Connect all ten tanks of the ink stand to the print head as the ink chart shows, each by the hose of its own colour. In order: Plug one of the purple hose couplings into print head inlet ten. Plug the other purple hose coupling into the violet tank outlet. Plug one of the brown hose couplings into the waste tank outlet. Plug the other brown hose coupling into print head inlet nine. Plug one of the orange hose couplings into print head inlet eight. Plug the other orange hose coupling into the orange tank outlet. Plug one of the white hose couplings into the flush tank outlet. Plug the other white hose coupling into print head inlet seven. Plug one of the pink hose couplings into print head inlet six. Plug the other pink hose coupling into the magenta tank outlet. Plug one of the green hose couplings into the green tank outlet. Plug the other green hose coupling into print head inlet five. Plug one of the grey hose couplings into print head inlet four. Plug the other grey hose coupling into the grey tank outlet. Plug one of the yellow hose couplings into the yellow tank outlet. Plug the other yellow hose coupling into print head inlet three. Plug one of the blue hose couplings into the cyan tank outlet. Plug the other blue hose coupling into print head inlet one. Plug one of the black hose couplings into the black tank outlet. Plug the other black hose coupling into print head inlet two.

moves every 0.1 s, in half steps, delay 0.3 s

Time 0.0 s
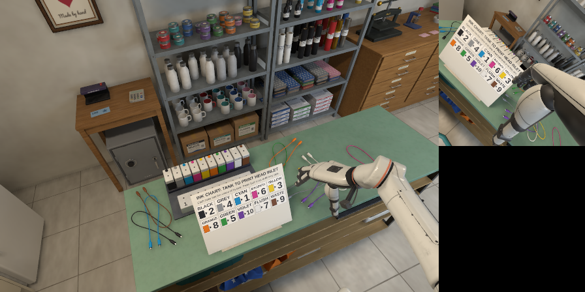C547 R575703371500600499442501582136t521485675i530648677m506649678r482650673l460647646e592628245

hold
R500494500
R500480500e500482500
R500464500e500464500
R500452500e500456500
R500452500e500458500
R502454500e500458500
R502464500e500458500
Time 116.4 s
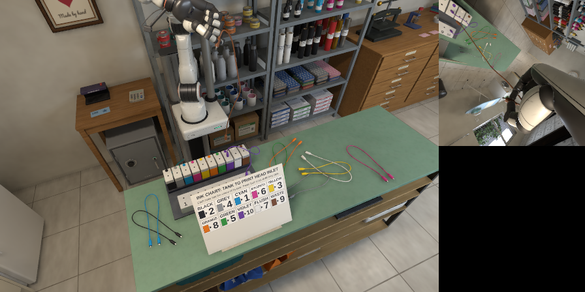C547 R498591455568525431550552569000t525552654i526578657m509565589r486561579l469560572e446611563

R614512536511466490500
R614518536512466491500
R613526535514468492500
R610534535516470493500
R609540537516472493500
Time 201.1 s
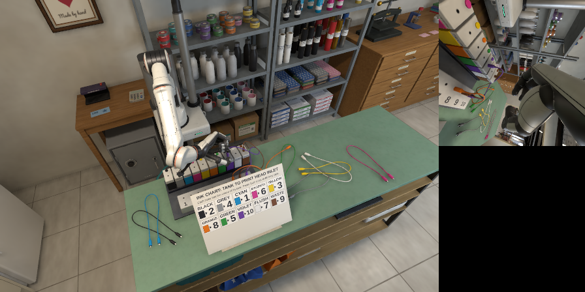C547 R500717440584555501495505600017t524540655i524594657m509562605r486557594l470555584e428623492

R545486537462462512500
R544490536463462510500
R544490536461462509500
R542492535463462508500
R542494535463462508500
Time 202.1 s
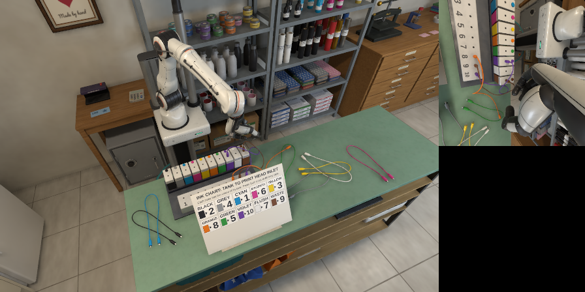C547 R525711459567573508432557546017t524540655i524594657m509562605r486557594l470555584e436615515

R538496533465460504500
R537496535466460502500
R537496535466458502500
R537498535467458501500
R539498536465458500500
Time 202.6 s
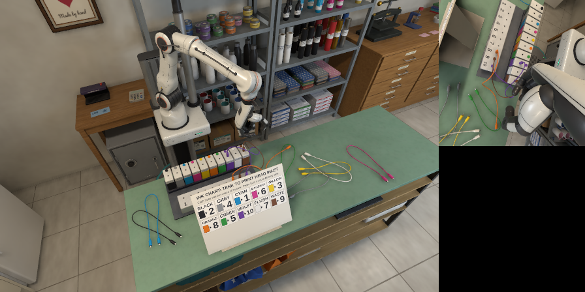C547 R536711468561579507421561497017t524540655i524594657m509562605r486557594l470555584e437613523

R539498536466458498500
R539498536468458499500
R542500535469456500500
R542502538469456500500
R542506538471456498500
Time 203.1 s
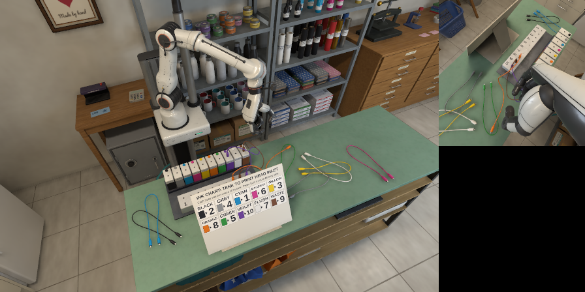C547 R547711478558581505432551447017t524540655i524594657m509562605r486557594l470555584e436612530

R542512535471456498500
R541522532471456501500
R539534531472454504500
R534548528475454506500
R527564521476454509500
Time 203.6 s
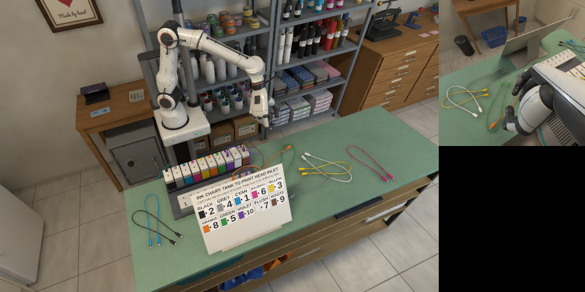C547 R559712488555583506463530412017t524540655i524594657m509562605r486557594l470555584e437613533

R516582512478454512500
R509594505480452514500
R506604499483454516500
R507612497487458518500
R507610500492470514500
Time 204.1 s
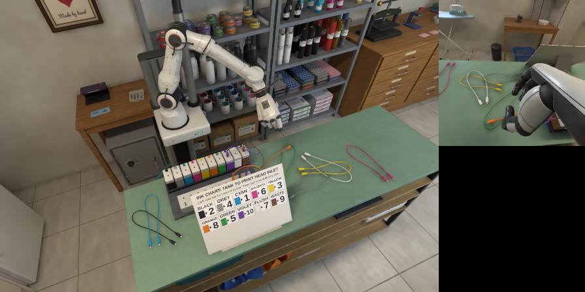C547 R568728495544589508505507400017t524540655i524594657m509562605r486557594l470555584e446615533

R509598501496484507500
R509578501
R507558500
R503532499
hold
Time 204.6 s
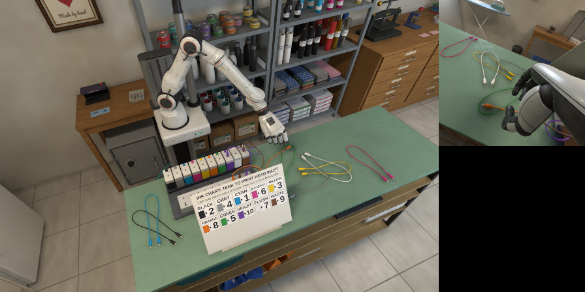C547 R570756496528595511538500407017t524540655i524594657m509562605r486557594l470555584e462623529

hold
hold
hold
hold
R497498498
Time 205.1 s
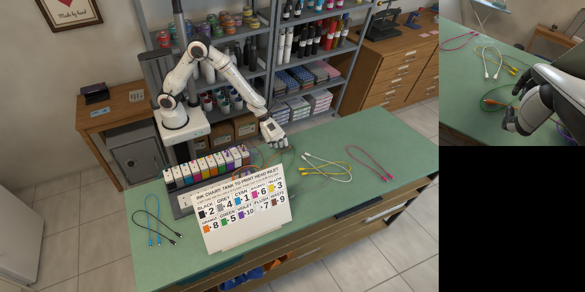C547 R571765496528595511537499407017t524540655i524594657m509562605r486557594l470555584e468627529

R498498496
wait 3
R521514508500488500500i500499499
R543530517500478500500t501505498i501495498m500500498r500500498l500500499
R554542519502476501500t501502500i500498500m499500500r500501500l501500500
R550542519503476499500t501504498i501497499m500500499r500500499l500500499
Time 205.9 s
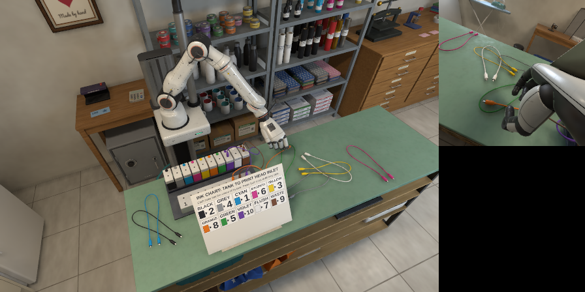C547 R571765496529595511537499407017t524540655i524594657m509562605r486557594l470555584e468627528

R534540514501482498500t501509497i501491497m500500496r500501497l501501497
R520534510499490497500t500499500i500499500m500500501r500500501l500500501
R509524505t500503499i500495499m500500499r500500499l501500499
R503514502t499495502i499504502m500500503r500500502l500500502
R500506500501500498500m500500502r500500501l500500501
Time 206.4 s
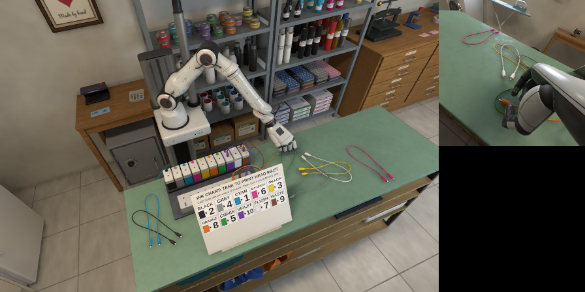C547 R583776500524595517555501416009t525545653i525589655m509562603r486557592l470556583e478636526

Ri499503502
hold
hold
hold
R497500501t500504501i500497500
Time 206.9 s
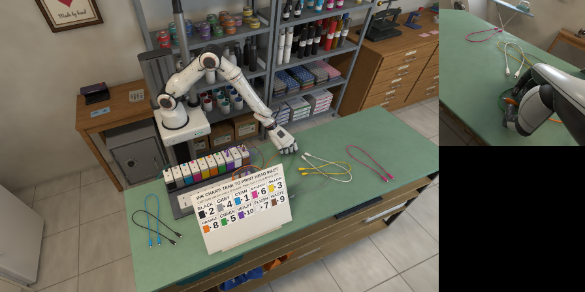C547 R584780501525595518556500417011t524543654i525590656m509561605r486557594l470556584e481639525

Rt500507501i501495500
R497500501t500506500i501494500
R497500501i501494500
Rt500502500i500494500
Ri500494500
Rt500502500i501494500
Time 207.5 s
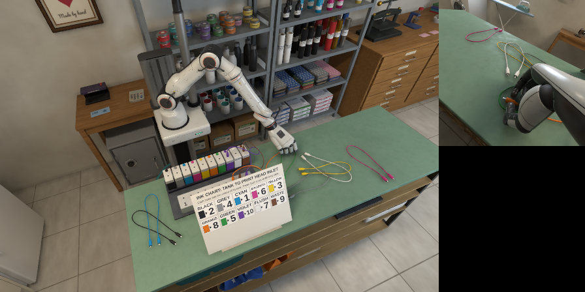C547 R584780501525595518556500417004t524549655i525585657m509561605r486557594l469556584e481639525

Rt500504499i500499499
Rt500505498i501494497m500500499r500500499
Rt502514493i503486492m500500496r500500496l501500497
Rt503522489i505478487m500499495l501501496
Rt503522488i504478486m500500495r500500496
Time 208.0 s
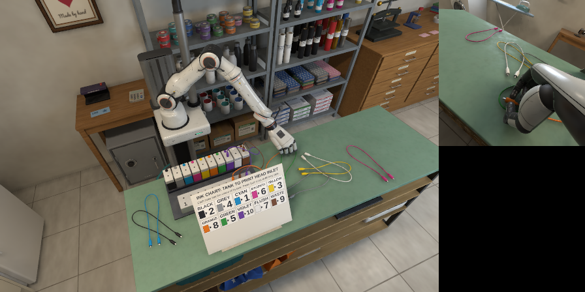C547 R584780501525595518556500417000t524550655i526580657m509561605r486557594l469556584e481639525

Rt503523487i504478486m500500495r500500496l501501496
Rt503524487m500500495r500500496
Ri505477486m500500496r500501496l501501497
R497496501t502520490i504481489m500500496r500501496l500501497
R497482501t501516492i503484491m500500496r500501496l500501497
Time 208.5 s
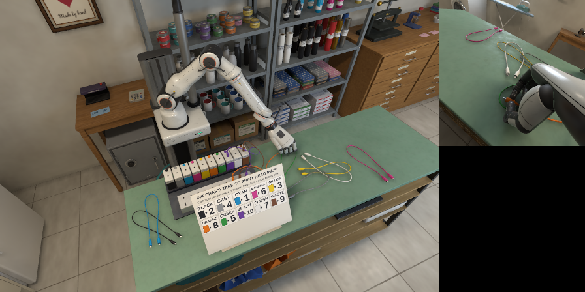C547 R584780501525595518556500417000t525552654i526578657m509561598r486557588l470557579e481639525

R497466501t501512495i502488494m500500496r500501496l500501497
R498444499t501513494i502487493m500500496r500501496l500501497
R497432501i503487493m500501497l500501497
R497422501t502515493i503486492m500502498r499502498
R497422501t502517491i503484490m500502499
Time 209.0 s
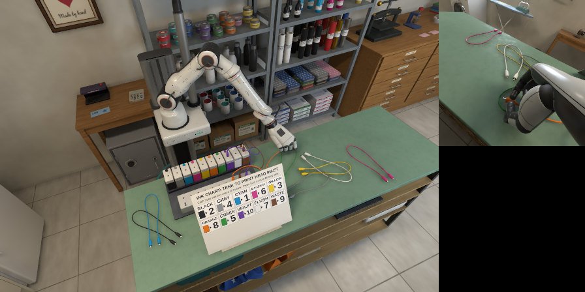C547 R584775501525595518556500417000t524551655i526578657m509561592r486558582l470558574e479637526

R497422501t502519490i503481489m500502499r499502499
R497420501500502500500t503521488i504479487
R497402501501510494500t503524487i505477485
R494386501505522489500t503525486i505476484
R488378500510532487500
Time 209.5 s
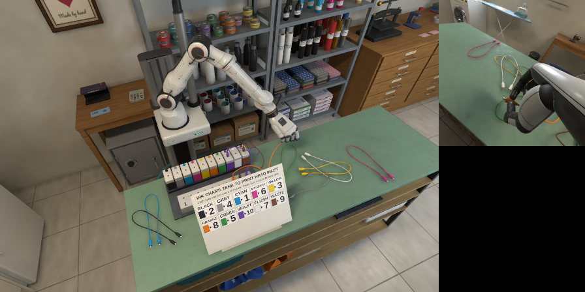C547 R584755501526595517556500417000t525552655i526578657m509564589r486560579l469559572e469628528

R480380497513540490500
R466390491517544492500
R450406486520546494500
R433430475523548497500
R423454472525548501500
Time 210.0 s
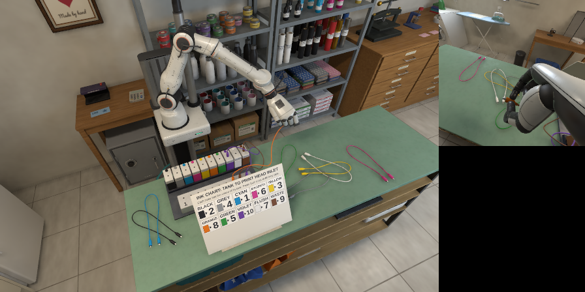C547 R582724500540590515531502405000t525552655i526578657m509564588r486561579l469559572e453618532

R423476469527546505500
R423486469528546508500
R424494470527546510500
R426498471527546510500
R431498472529544511500
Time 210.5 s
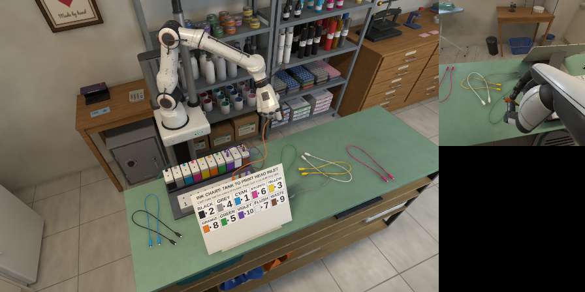C547 R564710494548586515488524404000t525552655i526578657m509564588r486561579l469559572e438613533

R432498473529544511500
R434498474529544511500
R434498474530544509500
R434498474530544509500
R436498475530544509500
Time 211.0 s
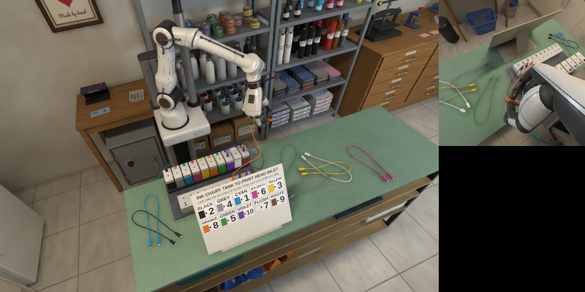C547 R546709487549585517449544426000t525552655i526578657m509564588r486561579l469559572e432612532

R436498475533544508500
R439500474533544508500
R439500474531544507500
R437500476532544505500
R437500476532544505500
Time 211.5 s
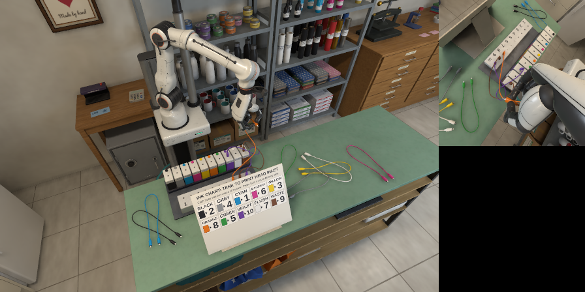C547 R529708480552583521423556468000t525552655i526578657m509564588r486561579l469559572e430611530

R437500476534544507500
R439502477535542505500
R438502478533542504500
R438500478533542504500
R438500478534542502500
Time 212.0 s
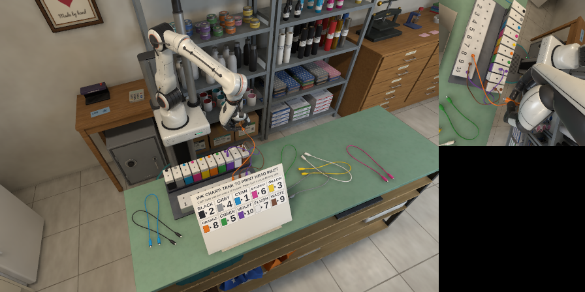C547 R514708474557579523418554518000t525552655i526578657m509564588r486561579l469559572e429612526

R438500478532542501500
R437502480532542501500
R437504480533542499500
R437506480534542498500
R437510480534540498500
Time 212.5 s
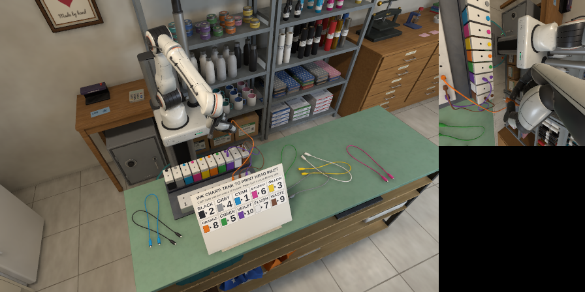C547 R499708468566573521434541563000t525552655i526578657m509564588r486561579l469559572e427612521

R439516481534540498500
R443526482536538499500
R449536483534534498500
R461556488524522499500
R474568493514512499500
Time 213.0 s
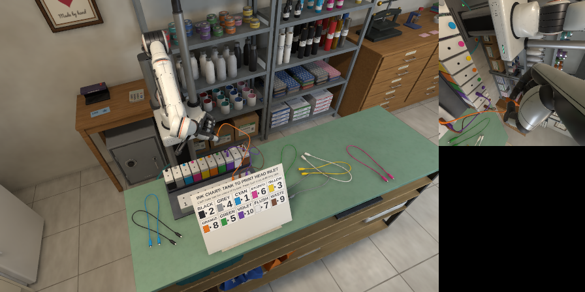C547 R483710463574565515467516593000t525552655i526578657m509564588r486561579l469559572e423613514

R488564497
R496548500
R499526502499500502500
hold
hold
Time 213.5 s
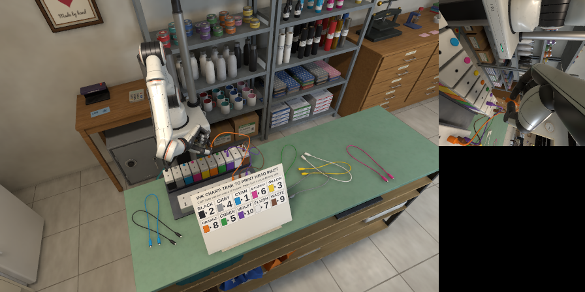C547 R476725460578561515481499598000t525552655i526578657m509564588r486561579l469559572e422618500

R498498503t502521489i504480487r500501499
R499502502t501517492i503483490m500501498r500502498l500501498
R497514501501500494500t501512494i503487493
R496528502503502488500i500488493m500500499l500501500
R495540504506502483500m500499501r499500501l500500501
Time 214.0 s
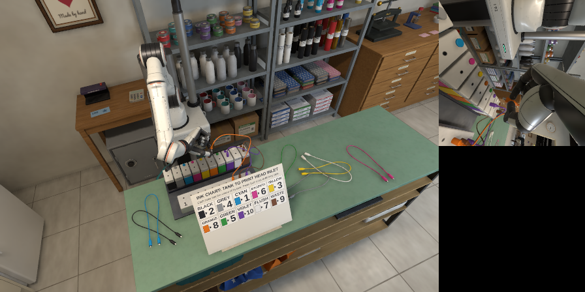C547 R476727460577562515481500598000t525552655i527578657m509564588r486561579l469559572e422619498

R495548504506502478500t503513493i499487492m500499502
R496550502505502480500t503512494i501488493l501499501
R494546501505502484500t503513493i501487492
R496536502504500490500t503515493i502485491
R497526501500500496500t503518491i502483489
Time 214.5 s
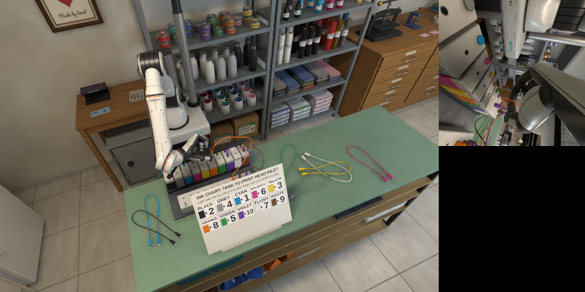C547 R476737460586549517482498598000t524552655i527578658m509564588r485562579l468560571e421624489

R499516502t503520490i504481488
R499512502500500500500
R499508502t503520490i500480487
R499506502t504520490
R496504502t505522488i504478485
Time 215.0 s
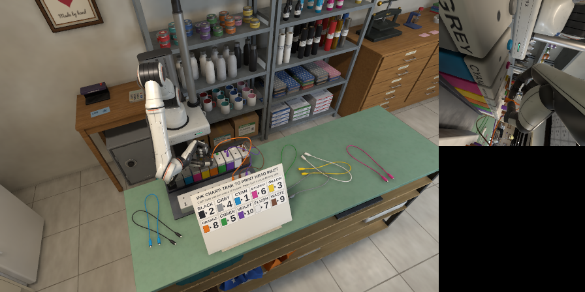C547 R475744460589542518482497598000t524552655i529578658m509564589r485562579l468560572e421631480

R494504501t505524487i504476483
R493502500
R491502499
R489502498
R487502499
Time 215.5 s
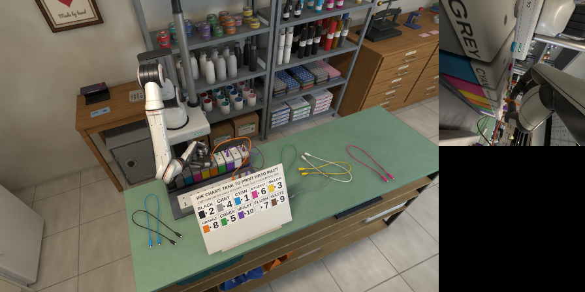C547 R475746460589542518482496598000t523552655i526578658m509564589r485562579l468560572e421632478

R490504501
R494506501
hold
hold
hold
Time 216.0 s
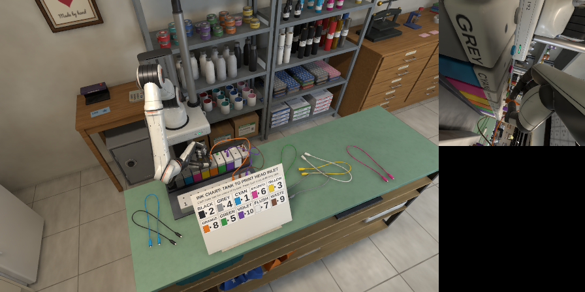C547 R474746460589542518482496598000t523553655i526578658m509564589r485562579l468560572e420632478

hold
hold
hold
hold
R497504501
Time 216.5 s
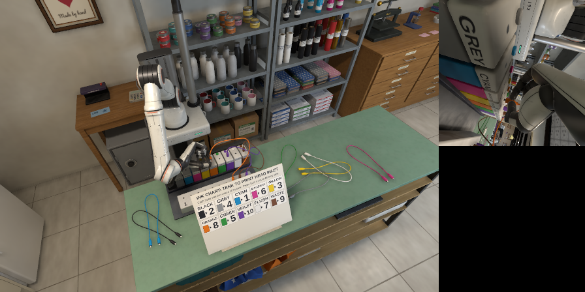C547 R473746460589542518482496598000t523553655i526578658m509564589r485562579l468560572e420632478

R497508501
R497510501
R497512501
R500514500t508523487
R500514500
R497512501
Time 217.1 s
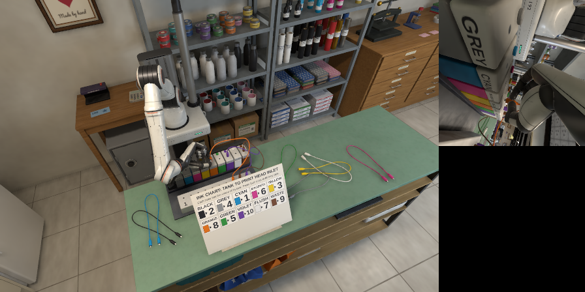C547 R474747460589542517482496598000t522553655i526579658m509564589r485562579l468560572e420633477

R498514499t505524487
hold
R499514502
R499512502
hold
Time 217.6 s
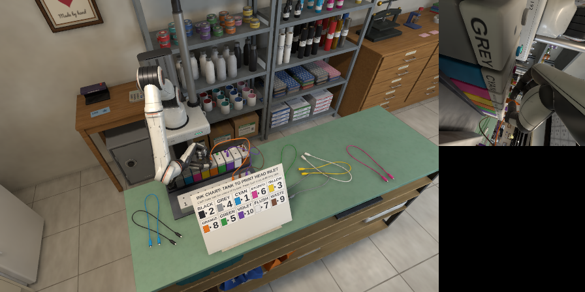C547 R474748460589542517483496598000t522553654i526579658m509564589r485562579l468560572e420633477

R499510502t505518491i504481488
R499504502t502506497i502493496
R499498502t500499500i500501500l500500501
R497494501t500498500l500500501
R496490500t500498500i499502500l501500500
R489482498t500497500i500502500l501500500
R482472498t500495500i499507499m500499503r500499502l501499501
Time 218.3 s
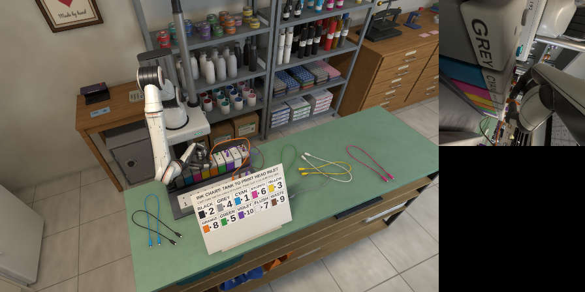C547 R474748460589543518482496598000t521552654i526579658m509564589r485562579l468560572e420633477

R479460499t502489501i499511499m500499508r500500505l500500504
R481448500t502489500i499512498m500499508r500498506l501498506
R486428501t502493500i499507499m500500509r501497510l502497508
R488410500t501498500m500500508l502497506
R490398501m500499507r500500504l500500504
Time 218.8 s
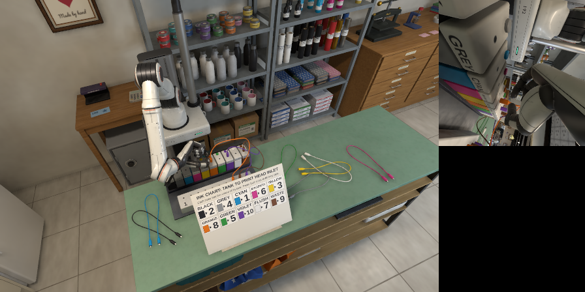C547 R470742459589543517483496598008t521546654i525587658m509563592r485561581l468559574e418630480

R493396500m499499505r500500503l500500502
R497414501l500500502
R502436501
R502466501r500499502l501499502
R501488503
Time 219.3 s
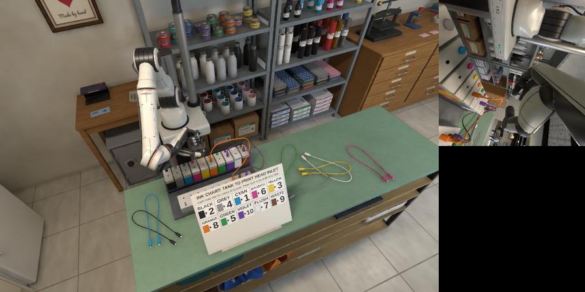C547 R467718458588544517483497598017t524539655i524594657m509562604r486559591l469557582e416620495

hold
R501500503501500498500
hold
R499500502 B500501500
B500506500
